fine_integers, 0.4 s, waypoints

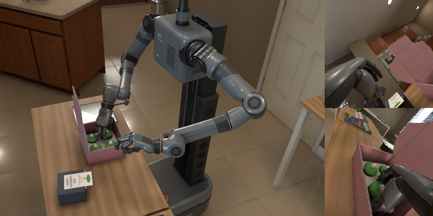R 460 4 44, 0 0 -100, 76 65 0, 46, tips 16 13 123, 26 77 125, 6 76 125, -13 41 61. L 499 304 220, 67 -39 -63, -54 34 -77, 24, tips 17 -27 123, 25 -67 125, 6 -67 125, -13 -40 67. Base. Camera 850 1164 1129, -42 -68 -60, -87 49 5
45982,426,4422,-13060,-28533,27,4634,1634,1341,12334,2625,7676,12485,560,7574,12515,-1333,4146,6139,49946,30393,22013,-12262,21860,-10225,2396,1722,-2657,12299,2534,-6713,12487,560,-6693,12469,-1310,-4019,6669,0,0,0

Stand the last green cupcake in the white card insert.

45890,444,4410,-13062,-28531,30,5647,1630,674,12334,2690,8433,12487,560,8383,12520,-1326,4098,6234,49943,30389,22020,-12261,21859,-10226,2426,1730,-2631,12303,2525,-6742,12464,560,-6732,12443,-1311,-4019,6738,-2,-1,-1
